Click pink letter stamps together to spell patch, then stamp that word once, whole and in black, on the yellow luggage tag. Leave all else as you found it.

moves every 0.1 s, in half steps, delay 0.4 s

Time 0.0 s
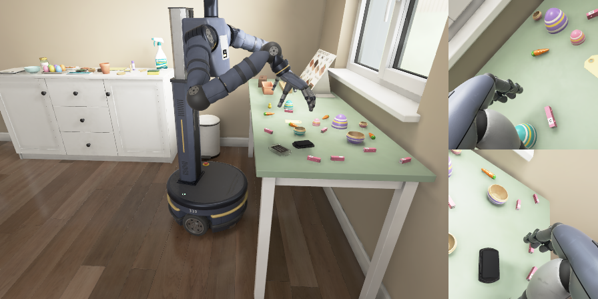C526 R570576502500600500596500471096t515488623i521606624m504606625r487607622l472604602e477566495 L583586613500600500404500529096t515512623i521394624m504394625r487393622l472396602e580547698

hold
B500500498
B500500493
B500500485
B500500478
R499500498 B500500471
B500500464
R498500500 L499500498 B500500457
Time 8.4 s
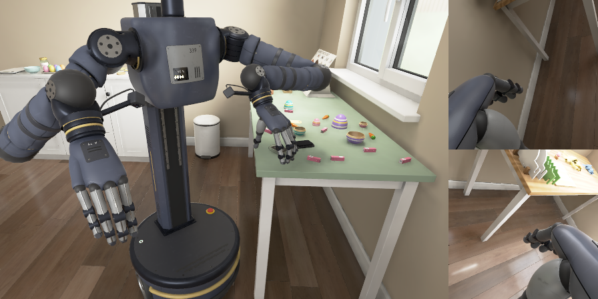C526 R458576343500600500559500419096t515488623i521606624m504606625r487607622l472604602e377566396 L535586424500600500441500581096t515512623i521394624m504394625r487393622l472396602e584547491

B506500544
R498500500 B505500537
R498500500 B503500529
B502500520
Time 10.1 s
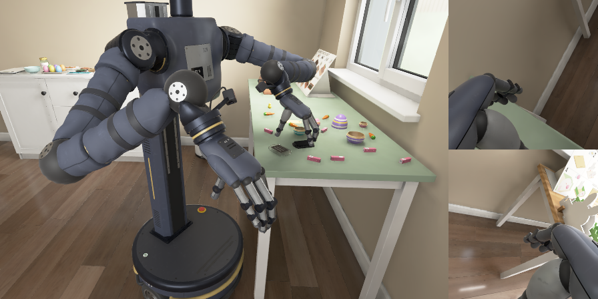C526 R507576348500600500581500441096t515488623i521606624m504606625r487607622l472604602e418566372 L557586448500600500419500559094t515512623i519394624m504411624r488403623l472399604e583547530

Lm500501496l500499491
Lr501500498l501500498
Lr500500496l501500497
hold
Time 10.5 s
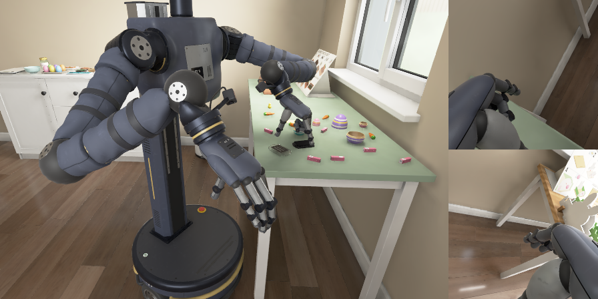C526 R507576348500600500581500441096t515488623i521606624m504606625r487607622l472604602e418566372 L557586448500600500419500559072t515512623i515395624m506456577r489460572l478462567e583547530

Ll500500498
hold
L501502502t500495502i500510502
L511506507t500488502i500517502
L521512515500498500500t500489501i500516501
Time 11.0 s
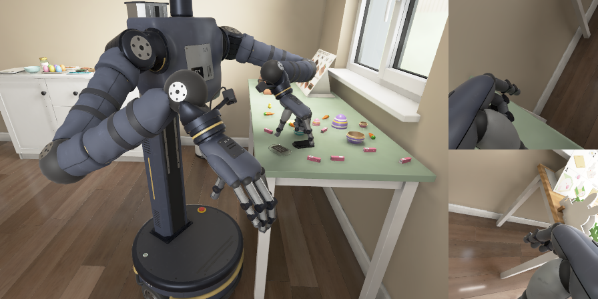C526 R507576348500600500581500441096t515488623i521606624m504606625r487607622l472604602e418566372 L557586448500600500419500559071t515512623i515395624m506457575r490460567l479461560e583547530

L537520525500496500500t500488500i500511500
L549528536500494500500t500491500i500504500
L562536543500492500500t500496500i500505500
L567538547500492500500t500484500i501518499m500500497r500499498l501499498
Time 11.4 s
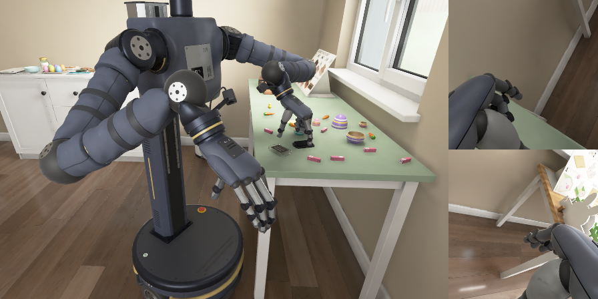C526 R507576348500600500581500441096t515488623i521606624m504606625r487607622l472604602e418566372 L559587449500600500419500559057t515505625i515407626m506457575r490460566l478461560e583547531

L563538546500492500500t500497500i500503500m500500499r500499500l501500500e488488569
L554538540500492500500t501485499i501511499m500500498r500499498l500499498e489488555
L543536529t500504499i499490500m500500502r500500501l500500501
L530534520
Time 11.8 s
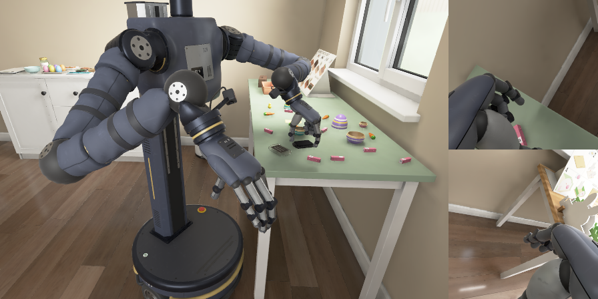C526 R507576348500600500581500441096t515488623i521606624m504606625r487607622l472604602e418566372 L570594457500600500416500555044t515495625i515416626m506457575r490460566l478461560e582547544

L518528512t499508500
L507522506
L503512503
hold
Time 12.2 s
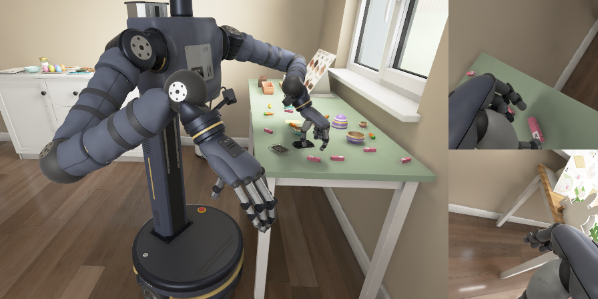C526 R507576348500600500581500441096t515488623i521606624m504606625r487607622l472604602e418566372 L581602465500600501414499552031t516486624i515422625m506457573r490460565l479461559e579545556

L500500500
hold
L500502500t500498500i500502500
L503512503t500493500i500506500m500500499r500500499l500500499
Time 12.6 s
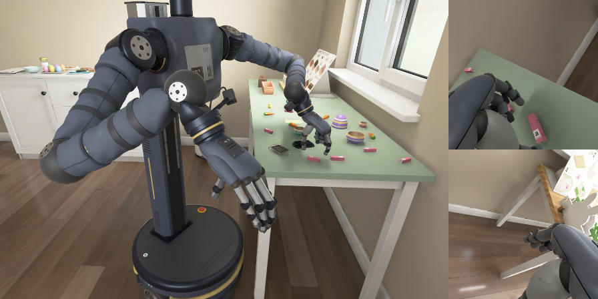C526 R507576348500600500581500441096t515488623i521606624m504606625r487607622l472604602e418566372 L582606466500600501414500552041t515492624i515415625m506457575r490460566l479461560e578546558

L505524503t500499500i500501500r500500499l500501500
L505532505t500494500i500505500l500500499
L503534503t500497500i500505500r500500501l500500501
L502528500t500490500i500505500m500500501r500500501
L500518500t500497500i500505500
Lt500501500i500502500
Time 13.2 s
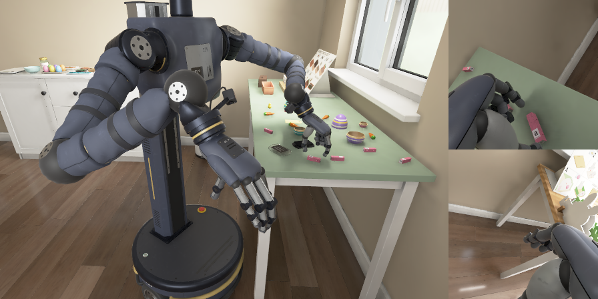C526 R507576348500600500581500441096t515488623i521606624m504606625r487607622l472604602e418566372 L583608466500600501414500552035t515488624i515419625m506457574r490460566l479461559e577547558

Lt501498499i501506499m500500499r500500499l501500499
Lt501491499i501511499m500500497r500500497l501500497
Lt501485498i502514498
L500498502m500500497r500500497
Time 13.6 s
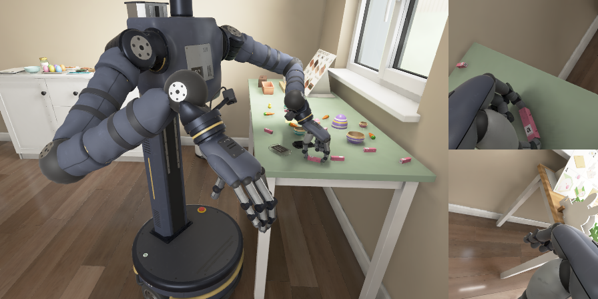C526 R507576348500600500581500441096t515488623i521606624m504606625r487607622l472604602e418566372 L584614467500600500414500552028t515483624i515423625m506457574r490460566l478461560e576550558

L503484503t501485498i502515497m500500497r500500497l501500497
L516468504500498500500m500500497r500500497
L545460509500490500500m500500497r500500497
L575462514500480500500m500500497r500500497l500500498e507470512
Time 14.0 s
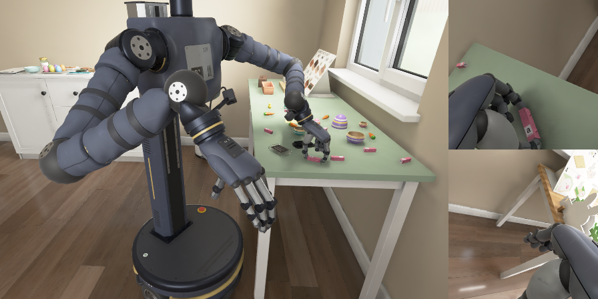C526 R507576348500600500581500441096t515488623i521606624m504606625r487607622l472604602e418566372 L584614467500600500414500552027t515483624i515425625m506457572r490460564l479461558e576550558

L598476519500474500500e507474506
L612490522500472500500m500500497r500499497l500500498e504486501
L613498525500470500500e503494495
L611498524500470500500m500500497l500499498e507494487
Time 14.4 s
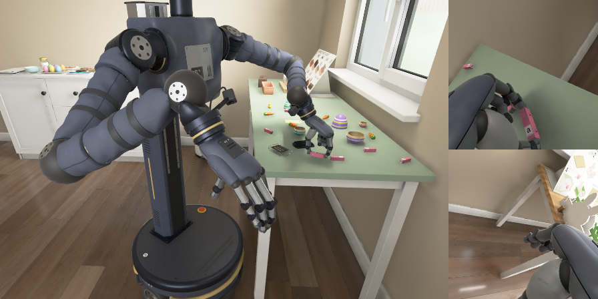C526 R507576348500600500581500441096t515488623i521606624m504606625r487607622l472604602e418566372 L588609468500600500413500549027t515483624i516425625m506457569r490460561l479461555e577547560

L612498522500472498500e508496481
L610500522500472498500m500499498r499499499e510498474
L600506520500472498500
L586514518500474498500m500498499l500499500
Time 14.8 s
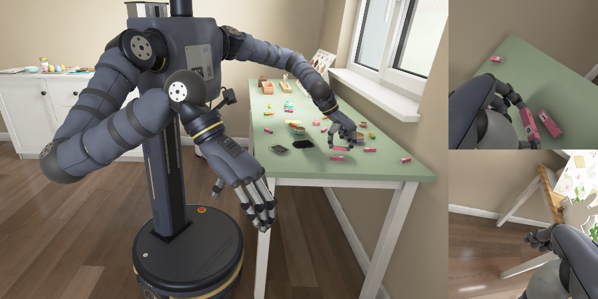C526 R507576348500600500581500441096t515488623i521606624m504606625r487607622l472604602e418566372 L611606473499600501405499530027t515483624i516425625m506457565r490460558l479461553e578543560

L563522513500482498500r500498499
L539526507
L519530505
L508528502
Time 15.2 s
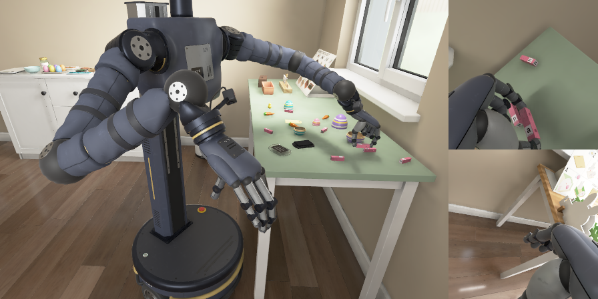C526 R507576348500600500581500441096t515488623i521606624m504606625r487607622l472604602e418566372 L634606478499600501400499509027t515483624i516425625m506456563r490459557l479460551e580543554

L501518502
hold
L500500500
hold
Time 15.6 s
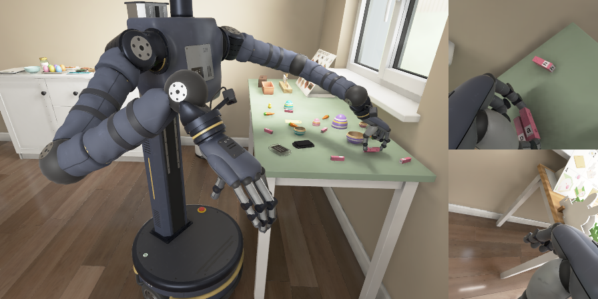C526 R507576348500600500581500441096t515488623i521606624m504606625r487607622l472604602e418566372 L644611480499600501400499501028t515483624i516425625m506455562r490457556l478459551e581545549

hold
L499502504500498500500
L498502510498496500500
hold
L499500506
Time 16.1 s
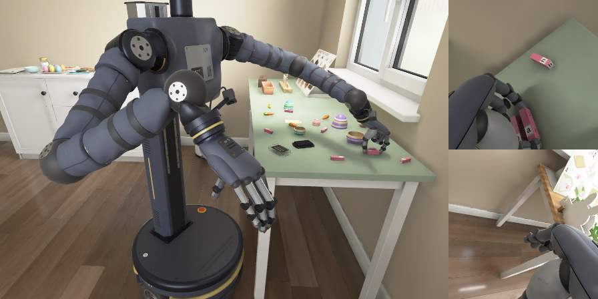C526 R507576348500600500581500441096t515488623i521606624m504606625r487607622l472604602e418566372 L644614480500600501400500501028t515483624i516425625m506455562r490457556l478459551e581546549

hold
L501502502t501489499i500510499
L501500504t500497500i500503500
Lt500501500i500499500
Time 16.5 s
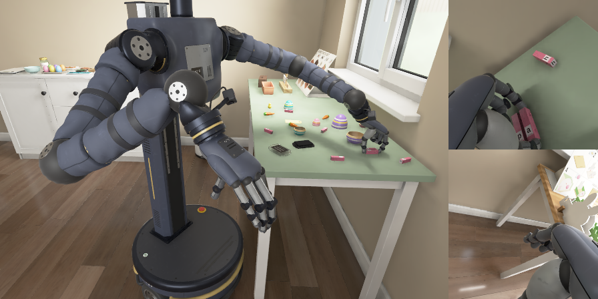C526 R507576348500600500581500441096t515488623i521606624m504606625r487607622l472604602e418566372 L644614481500600500400500500028t515483624i516425625m506455562r490457556l478459551e580546550

Lt500502500i501498500
Lt500503500i500497500
Lt500504500i500496500m500500501
Lt500506500i500494500m500501505r500500503l500501504
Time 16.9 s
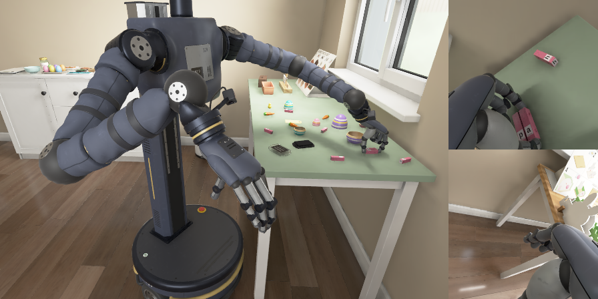C526 R507576348500600500581500441096t515488623i521606624m504606625r487607622l472604602e418566372 L644614482500600500400500500029t515483625i515424626m506455562r490457556l478459551e580546551

Lt500503500i500496500m500502507r500500504l500501503
L500498502t500505500i500494500m500502507r500501503
L500496502m500500506r500502505l501502503
Lm500500505r500501504l501502503
Ll501501503
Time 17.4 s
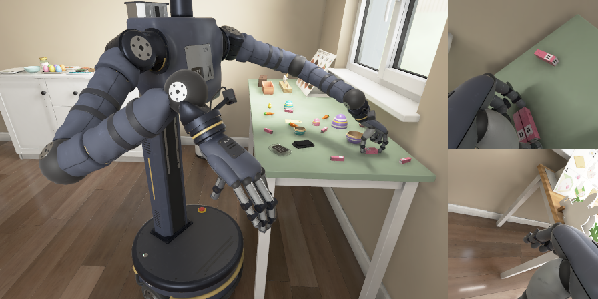C526 R507576348500600500581500441096t515488623i521606624m504606625r487607622l472604602e418566372 L644614482500600500400500500036t515488625i515420625m506455564r490457557l478459552e580546551

Lr500500502
Lr500500502l500500502
L500498500r500501503l500500502
L495484497t500496500i500505500r500501501
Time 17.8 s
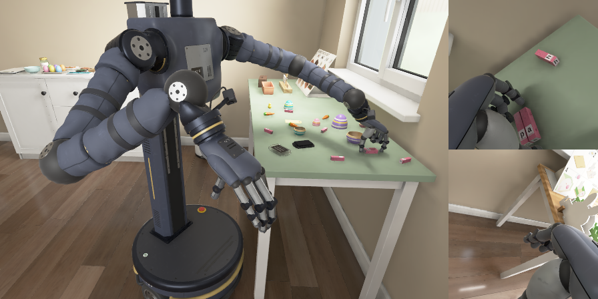C526 R507576348500600500581500441096t515488623i521606624m504606625r487607622l472604602e418566372 L644614482500600500400500500042t515492625i515414625m506456572r490459562l479461556e580546551

L489472495500502500500t500499500i500501500r500501501
L481470493500516500500t500496500i500505500
L475476492502536500500t500501500i499498500
L475484492500554500500i500498500
L479492493500564500500e490478541
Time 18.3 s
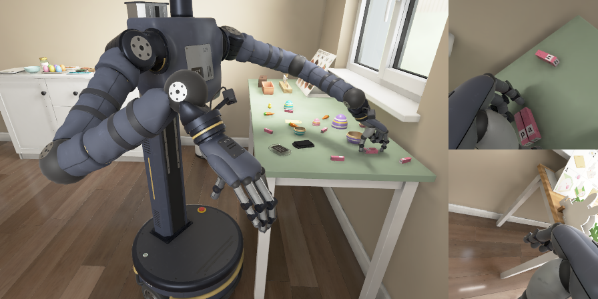C526 R507576348500600500581500441096t515488623i521606624m504606625r487607622l472604602e418566372 L644612482500600500400500500042t515493625i515414625m506457574r490459566l479462559e580546551

L481496493500568500500i500499500e492476535
L481496493500568502500
L477498493500568502500
L477496493498568500500
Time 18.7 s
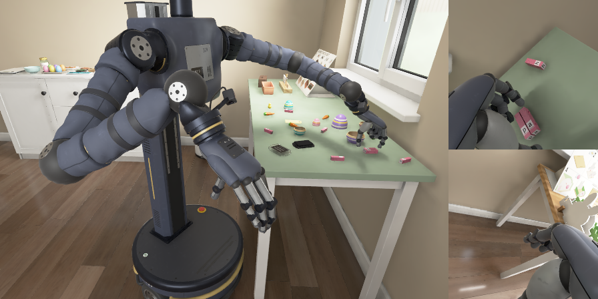C526 R507576348500600500581500441096t515488623i521606624m504606625r487607622l472604602e418566372 L639607480500600501403500523040t515491625i515416626m506457574r490460566l479461559e579543557

L475498492498568500500
L475500492500566502500
L473502492500568502500
L474500490500568500500
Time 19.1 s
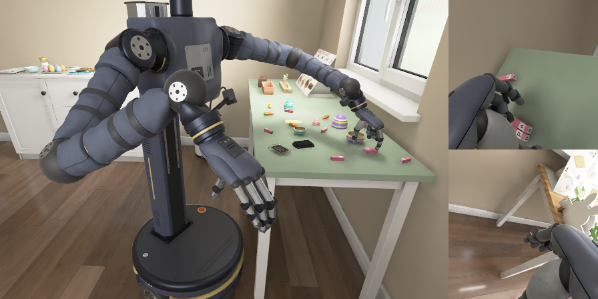C526 R507576348500600500581500441096t515488623i521606624m504606625r487607622l472604602e418566372 L635607479500600501422499563041t515492625i515415625m506457574r490460566l479461559e578539563

L472500489498568500500
L471500491500570500500
L471502491500570500500
L472500489500568500500e513510454
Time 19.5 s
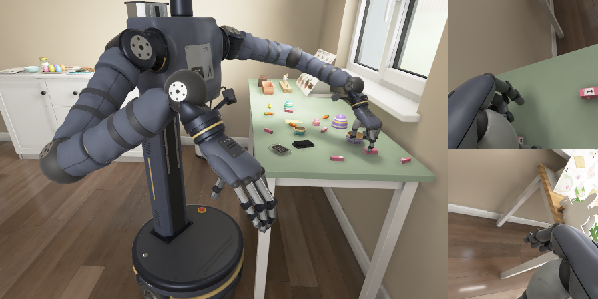C526 R507576348500600500581500441096t515488623i521606624m504606625r487607622l472604602e418566372 L629606477500600501468499595041t515492625i515415625m506457574r490460566l479461559e578539562

L472500489500568500500e514504450
L474500490500568500500e513504444
L473502492502568500500e512504439
L472500489502568500500e511502437
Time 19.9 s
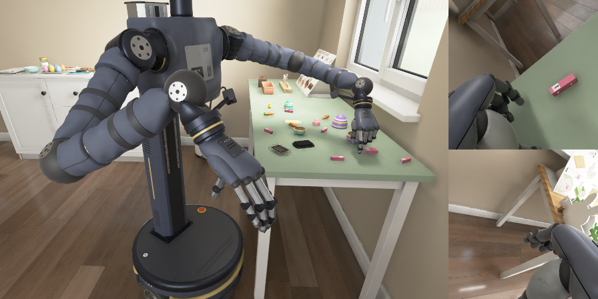C526 R507576348500600500581500441096t515488623i521606624m504606625r487607622l472604602e418566372 L623607475501600500518500598041t515492625i515415626m506457574r490460566l479461560e580543556

L472500489500568500500e508500438
L472500489500566500500
L471502491502566500500
L471500491502568500500
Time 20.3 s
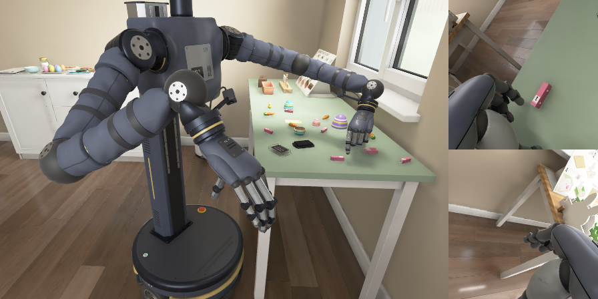C526 R507576348500600500581500441096t515488623i521606624m504606625r487607622l472604602e418566372 L617607473500600500564500577041t515492625i515415625m506457574r490460566l479461560e582544545

L474500490500564500500
L476500490500558500500
L481500493502546500500
L488500497502530500500
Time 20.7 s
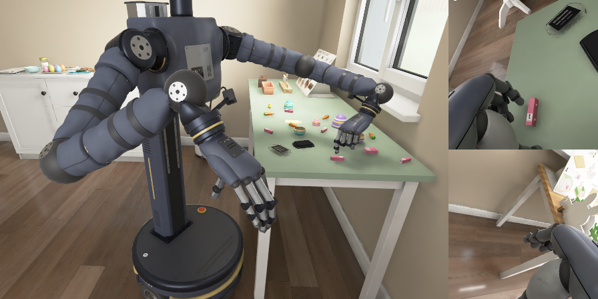C526 R507576348500600500581500441096t515488623i521606624m504606625r487607622l472604602e418566372 L611607470500600500593500537041t515492625i515415626m506457574r490460566l479461560e584544532

L494500499500514500500
hold
hold
L500510498500502500500t500497500i500503500
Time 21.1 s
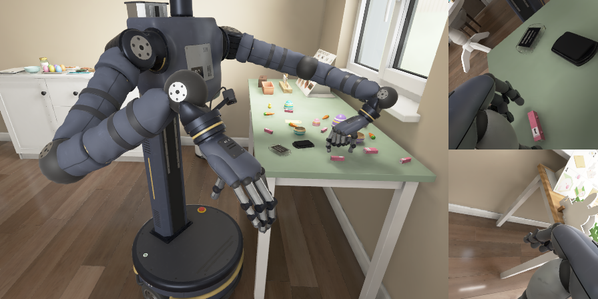C526 R507576348500600500581500441096t515488623i521606624m504606625r487607622l472604602e418566372 L606607468500600500600500495041t515492625i515415626m506457574r490460566l479461560e583544523

L499520496i500504500e499500487
L499528496500502500500t500498500i500502500
L500530498t500497500i500503500
L498526500t501492499i501508499m500500498r500500498l500499498
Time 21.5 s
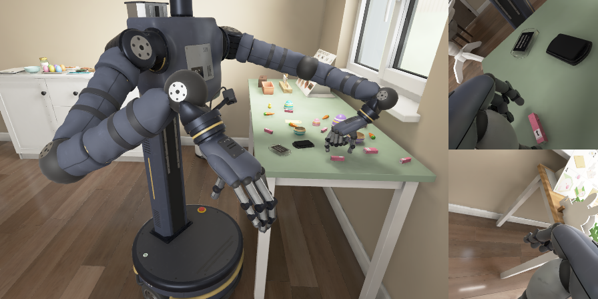C526 R507576348500600500581500441096t515488623i521606624m504606625r487607622l472604602e418566372 L605607468500600500599500488041t515492625i515415626m506457574r490460566l479461560e583544522

L500518500t500494500i500507500m500500501r500500501l500499500
Lm500500501r500500501
L500502500t500501500i500501500r500500501
Lt500495499i500506499m500500499r500500499l501500500
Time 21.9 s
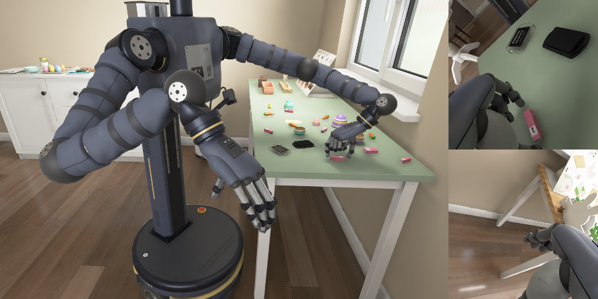C526 R507576348500600500581500441096t515488623i521606624m504606625r487607622l472604602e418566372 L605611467500600500599500487037t515490625i515418626m506457574r490460566l479461560e583545519

Lt501489498i501511498m500500497r500500497l501500497
L500500500t501486498i501513498
L504486501m500500497r500500497
L510470502500498500500t501486498i502515498m500500497r500500497l500500498
